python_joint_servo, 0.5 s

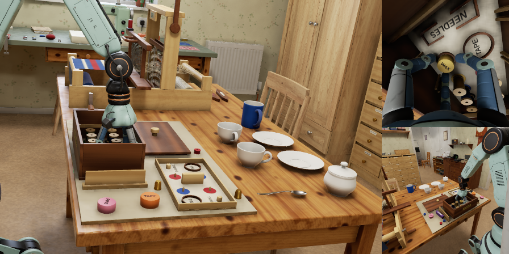R joints 16 6 128 0 30 -126, 344 -116 40, 6 -8 -100, -36 93 -10, 45, tips 0 -31 146, 27 15 146, -26 15 147. Torso joints 114. Base. Camera -51 -1200 524, 47 83 -31, 88 -45 12
arm.servo_j([0.276, 0.101, 2.236, -0.008, 0.520, -2.199])
arm.gripper.move(0.045)
arm.move_thumb(0.000, -0.031, 0.146)
arm.move_index(0.027, 0.015, 0.146)
arm.move_middle(-0.026, 0.015, 0.147)
torso.move(0.114)
base.move(0.000, 0.000, 0.000)

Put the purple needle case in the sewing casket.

arm.servo_j([0.259, -0.005, 2.198, -0.015, 0.664, -2.173])
arm.move_thumb(0.000, -0.030, 0.146)
arm.move_middle(-0.026, 0.016, 0.147)
